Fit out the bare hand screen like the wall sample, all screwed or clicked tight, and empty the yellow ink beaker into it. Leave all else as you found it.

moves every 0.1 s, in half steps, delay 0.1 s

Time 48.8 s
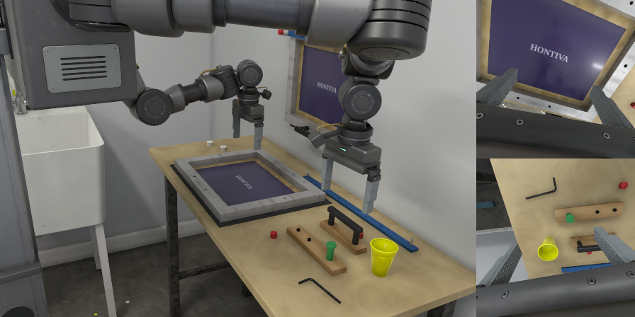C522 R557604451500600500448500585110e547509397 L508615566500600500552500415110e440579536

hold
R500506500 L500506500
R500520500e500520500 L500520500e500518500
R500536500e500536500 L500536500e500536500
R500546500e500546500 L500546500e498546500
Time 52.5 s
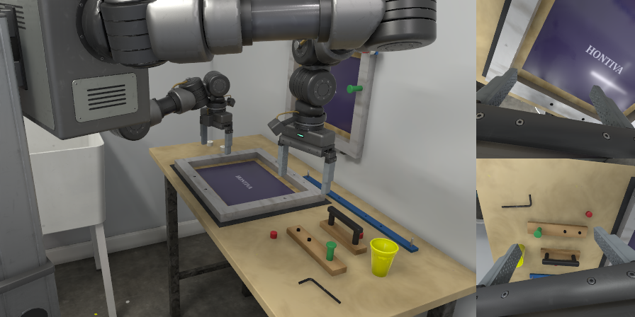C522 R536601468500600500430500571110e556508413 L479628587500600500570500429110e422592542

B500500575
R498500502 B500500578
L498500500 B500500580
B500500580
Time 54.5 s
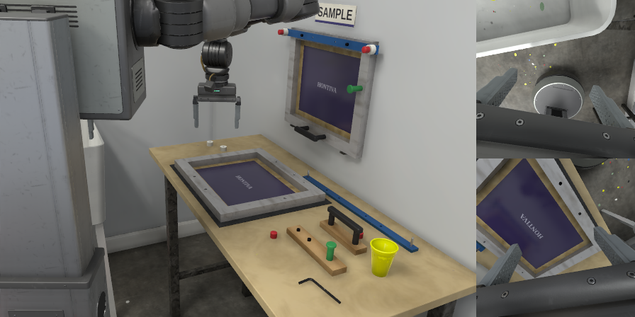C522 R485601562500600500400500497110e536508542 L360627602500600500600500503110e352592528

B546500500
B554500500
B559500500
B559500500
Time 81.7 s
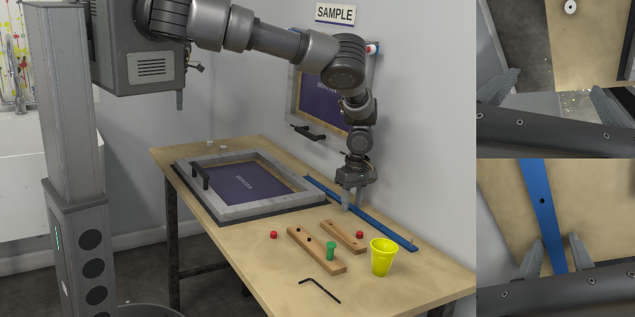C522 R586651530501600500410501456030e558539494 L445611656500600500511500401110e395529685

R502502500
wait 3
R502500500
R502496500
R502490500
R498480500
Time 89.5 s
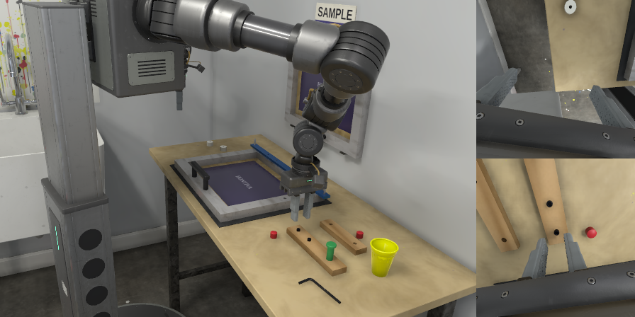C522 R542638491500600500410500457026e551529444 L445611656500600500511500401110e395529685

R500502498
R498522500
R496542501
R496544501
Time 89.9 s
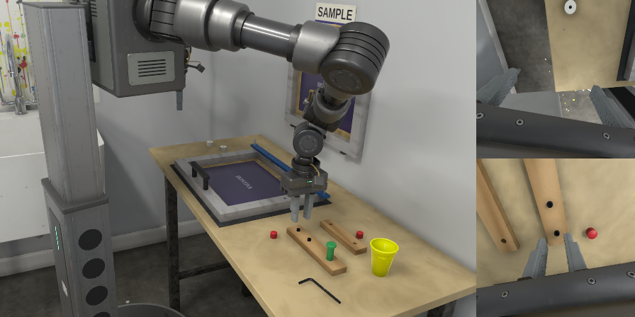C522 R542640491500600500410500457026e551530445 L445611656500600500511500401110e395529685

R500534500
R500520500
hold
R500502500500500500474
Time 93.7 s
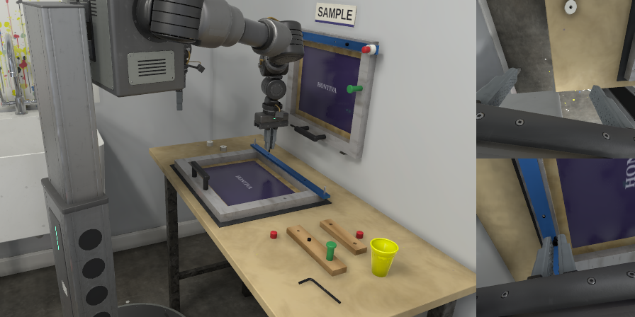C522 R530634608499600499410499457009e529536555 L445611656500600500511500401110e395529685

R501498520
hold
R502500500
hold
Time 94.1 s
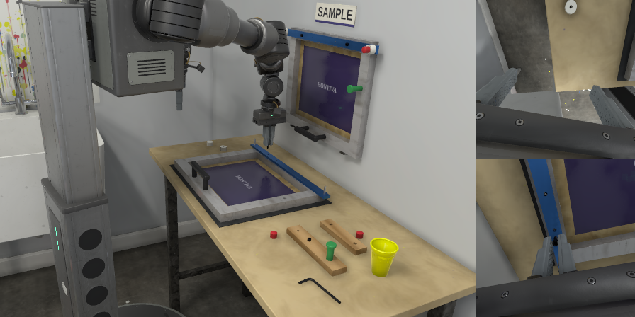C522 R529634615500600500410500457009e522537561 L445611656500600500511500401110e395529685

hold
R501512496
R503524492
R503524494
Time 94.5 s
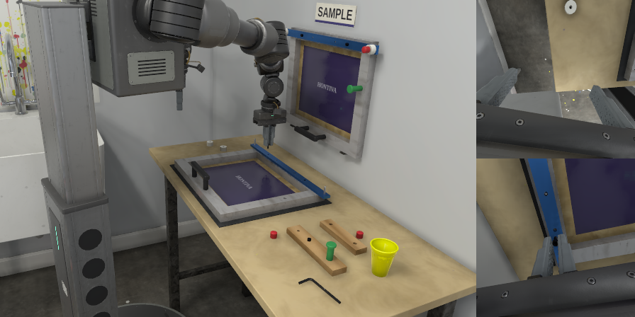C522 R529635615500600500410500457009e521538561 L445611656500600500511500401110e395529685

R503518496
R500514498
R500510500
R500506500
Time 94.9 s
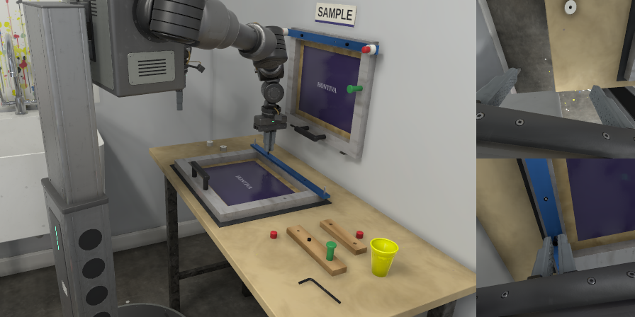C522 R530639614500600500410500457009e520541561 L445611656500600500511500401110e395529685

hold
hold
hold
R500508500
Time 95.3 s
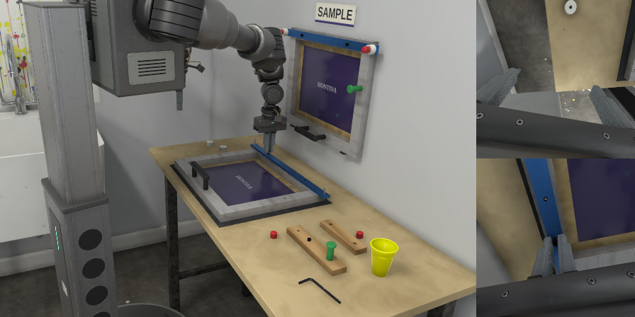C522 R530640614500600500410500457009e519541561 L445611656500600500511500401110e395529685

R500514500500500500512
R498510500
hold
R500500500
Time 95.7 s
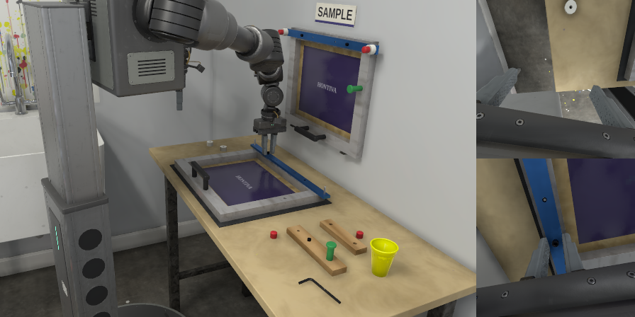C522 R529642614500600500410500457021e518543561 L445611656500600500511500401110e395529685

hold
hold
R500486500
R501474494500500500505
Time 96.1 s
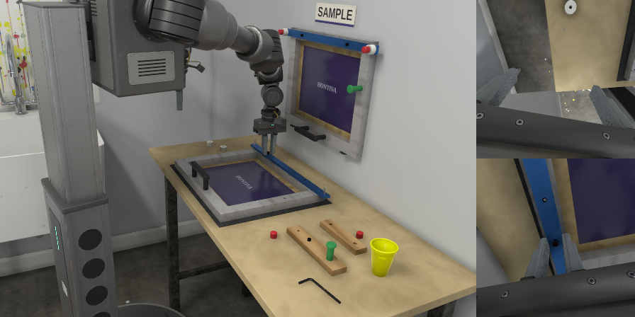C522 R529642614500600500410500457021e518543561 L445611656500600500511500401110e395529685

R506470465
R510474429e592468435
R514480405
R515490391
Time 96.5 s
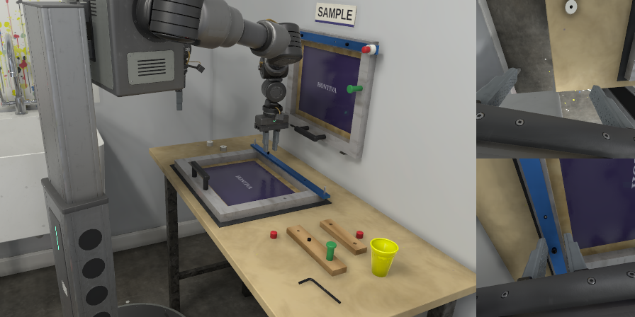C522 R531636604500600500410500457026e530537553 L445611656500600500511500401110e395529685

R516498385
R513502387
R513504387e554498408
R513504387e546494408
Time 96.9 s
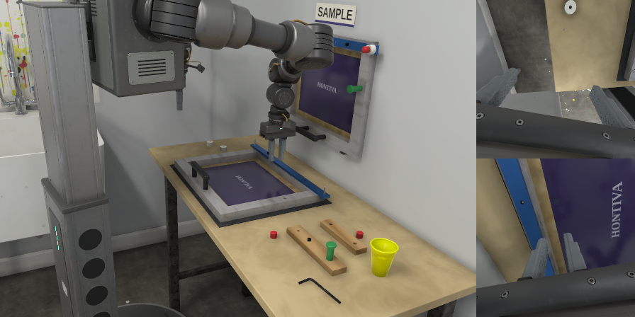C522 R534635580500600500410500457026e547536532 L445611656500600500511500401110e395529685

R515504387e541494405
R516504385
R515504387
R515502387
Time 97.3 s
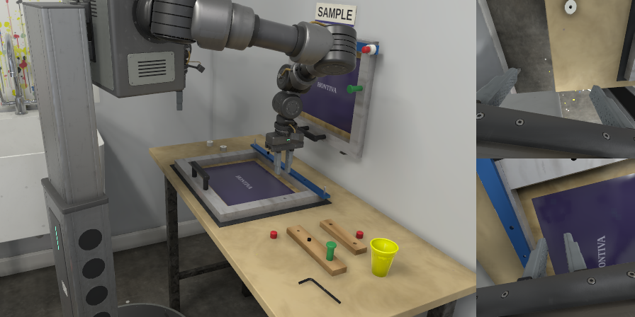C522 R537636556500600500410500457026e556535511 L445611656500600500511500401110e395529685

R515502387
R515504387e510488394
R513504389
R513502389
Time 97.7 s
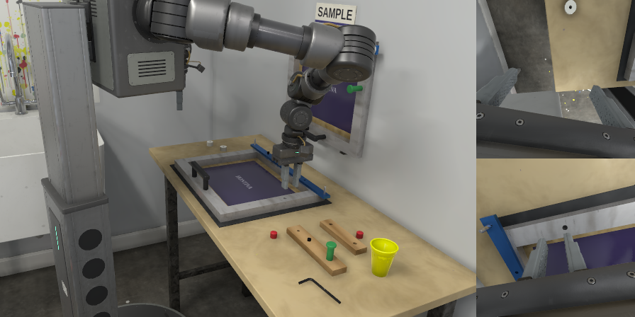C522 R540637531500600500410500457026e560533487 L445611656500600500511500401110e395529685

R515502387
R516504385
R515504389
R515502389
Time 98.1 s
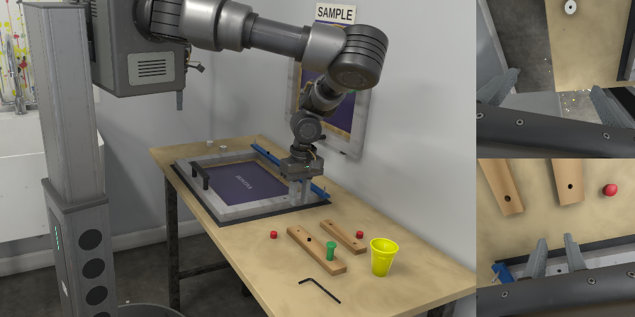C522 R543638507500600500410500457026e557532462 L445611656500600500511500401110e395529685

R514502393e461480398
R513504399e460480414
R511502425
R507500448
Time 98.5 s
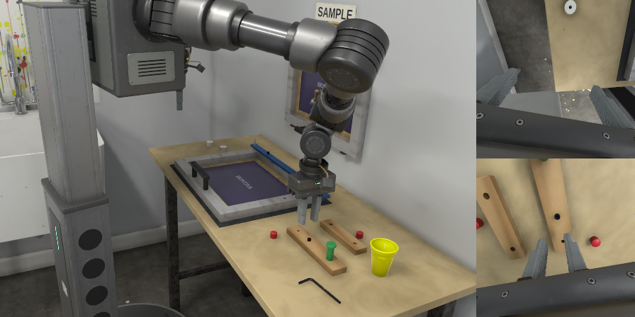C522 R546638484500600500410500457026e549528440 L445611656500600500511500401110e395529685

R502500474
hold
hold
hold
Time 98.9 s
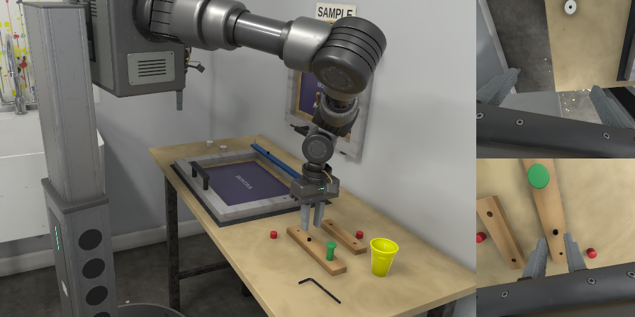C522 R547638480500600500410500457026e545527434 L445611656500600500511500401110e395529685

hold
R500522500
R500544500
R500548500e504532515
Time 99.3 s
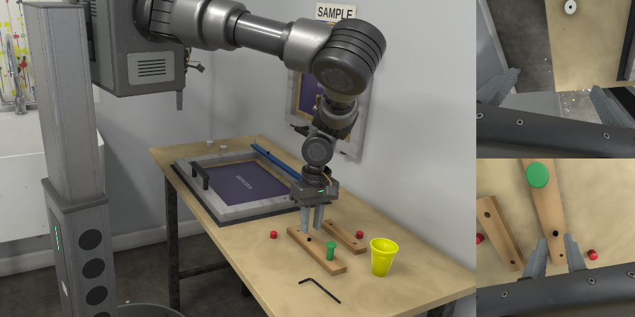C522 R547641480500600500410500457026e546528435 L445611656500600500511500401110e395529685

R502536500e500528510
R500518500e499514504
hold
R498502500
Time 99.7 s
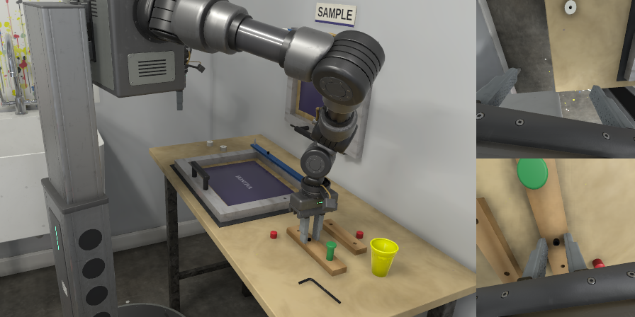C522 R547647480500600500409500457026e546532437 L445611656500600500511500401110e395529685

R500500500500500500474
hold
hold
hold
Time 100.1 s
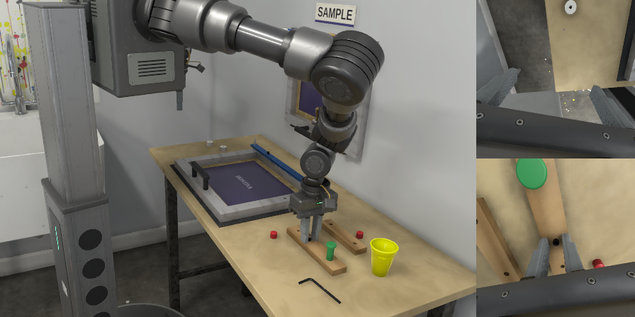C522 R547648480500600500409500458014e546533437 L445611656500600500511500401110e395529685

hold
hold
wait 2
R500496500 L527508486500496500460e537492498
R500490500 L556516471500492500460e576482495
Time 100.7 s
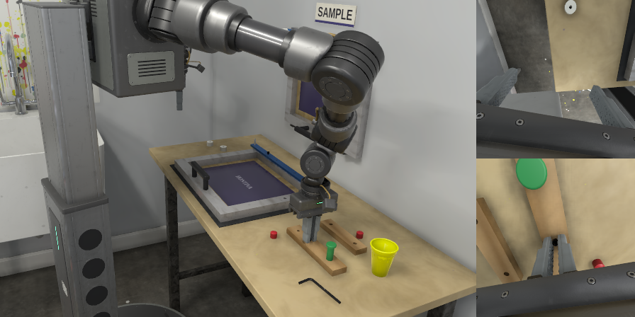C522 R547648480500600500409500457009e546533437 L445611656500600500511500401110e395529685

R500482500 L582520461500488500460e608476486
R503476505 L595522453500484500460e622474476
R505470529500496500500 L600524452500484500460e623480466
R505470554500488500500 L597526454500484498460
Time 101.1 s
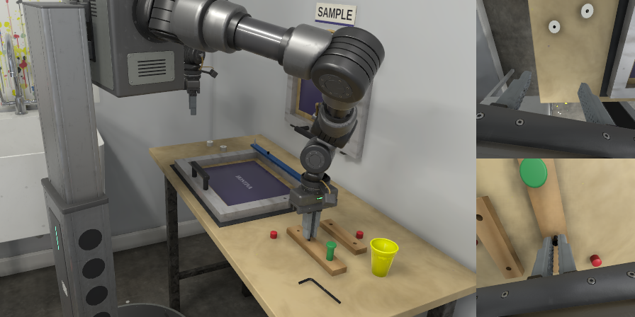C522 R547644480500600500410500457009e546531436 L460615648499600500519500402065e416525682

R505476564498466500500 L599526454500484498472
R504486560498444500500 L597526454500484500500
R504492560500434500500 L598526452500484500500
R507494564500432500500 L598526450500486498500
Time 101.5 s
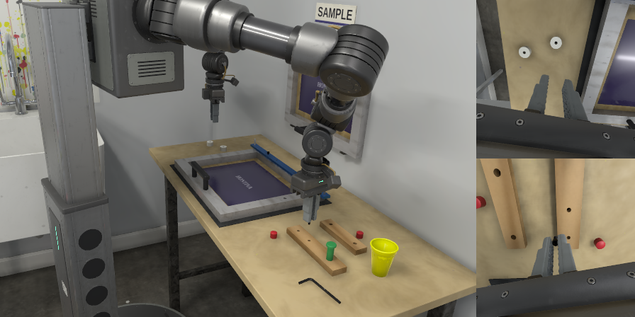C522 R548639492500600499423500437009e551531445 L482621638499600500531500405022e439528672

R508492572500430500500e528496574 L600526448500486498500e585518429
R507492578500432500500e527494578 L600526452500484498500
R508492585500432500500e524494583 L599526454500484498500
R507494588500432500500 L597528454500484498500
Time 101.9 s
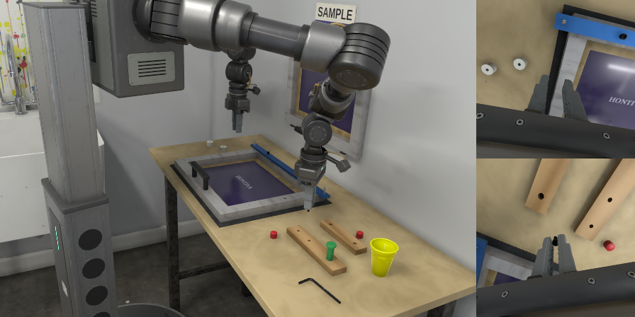C522 R550637507500600500464500407009e557530460 L503627627499600500542500409022e457532656

R507494587500432500500 L593526453500486498500
R506494584500432500500 L587522456500486498500
R506492586500432500500 L567516467500490498500
R507492588500432500500 L546512480500494500500
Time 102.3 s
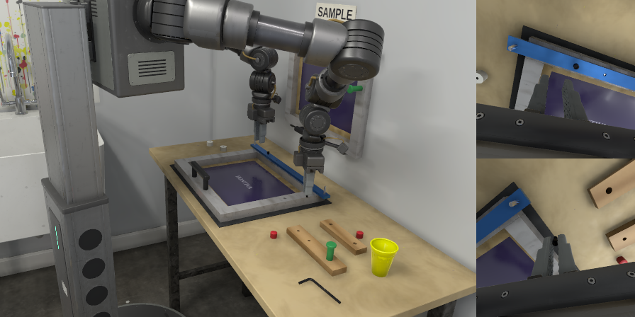C522 R551636526500600499515499401009e560530478 L523632617500600500552500414022e472537635

R507492588502430500500 L522508492500496500500
R507492587502432500500e495484586
R508492583500436498500e491484586
R507492576500440498500e488488581 L500498502
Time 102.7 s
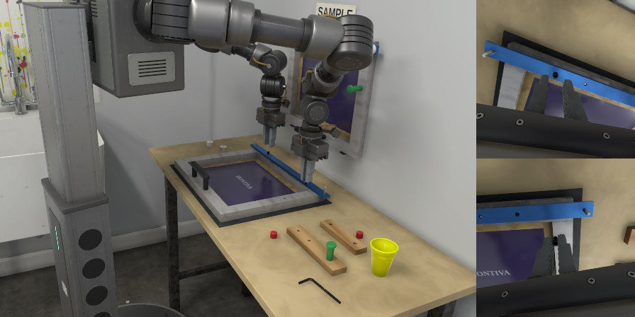C522 R553635545500600500561500421009e560528497 L530634614500600500555500416022e476539624

R504496560500452500500e488494557
R503498539500466500500e491498541
R501498516500484500500
R501498504
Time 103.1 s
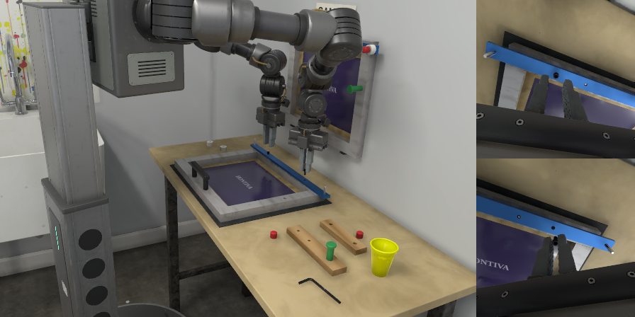C522 R554634558500600500586499448009e558526510 L530634614500600500555500416022e476539625

R500498500502500500500
hold
hold
R501514504 L498518500
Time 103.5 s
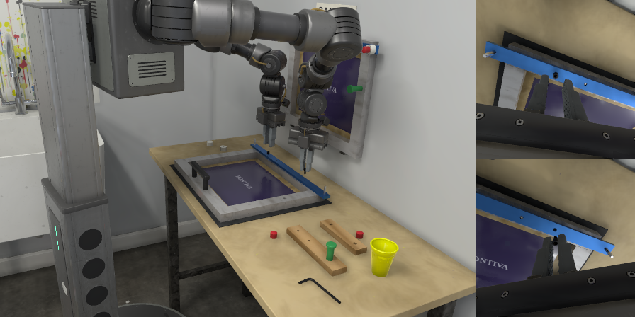C522 R555634559500600501587500450009e558526510 L530634614500600500555500416022e476539625

R503526507 L498536498
R503526505 L500538498
R504516503 L500528498
R500512500 L500514500
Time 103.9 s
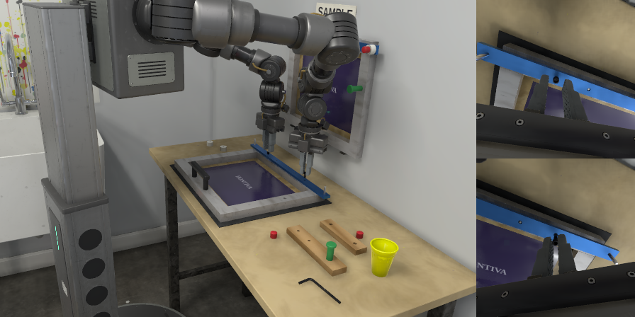C522 R555638560500600500587500450009e557529512 L529640614500600500555500416022e476543622

R498512500
hold
hold
hold
